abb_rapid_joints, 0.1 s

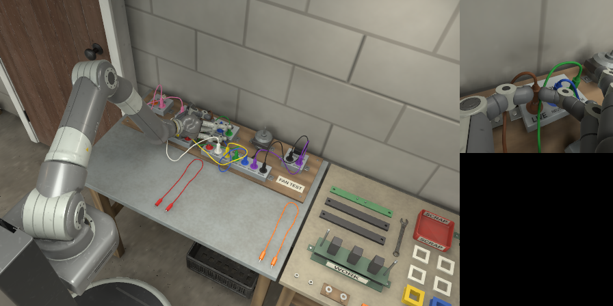R joints -24 69 -17 94 58 -55 105, 824 -19 88, 86 -38 -34, -41 -91 0, 6, tips 0 -16 159, 30 95 176, 0 13 161, -30 95 176. Torso joints 843. Base. Camera -219 -559 1289, 59 25 -77, 46 -89 6
MoveAbsJ [-23.6,69.4,-17.5,94.3,58.1,-54.6,104.9], vmax, fine, tool0;
g_MoveTo 5.8;
Set_thumb [0.0,-16.4,158.8];
Set_index [30.3,95.3,176.3];
Set_middle [0.0,12.7,161.0];
Set_ring [-30.3,94.5,175.7];
Set_torso [843.5];
Set_base [0.0,0.0,0.0];

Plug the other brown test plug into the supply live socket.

MoveAbsJ [-23.6,69.9,-17.3,94.0,58.4,-54.4,104.7], vmax, fine, tool0;
g_MoveTo 0.0;
Set_thumb [0.0,-6.9,152.8];
Set_index [30.3,95.2,176.3];
Set_middle [0.0,-2.5,151.5];
Set_ring [-30.3,95.1,175.4];
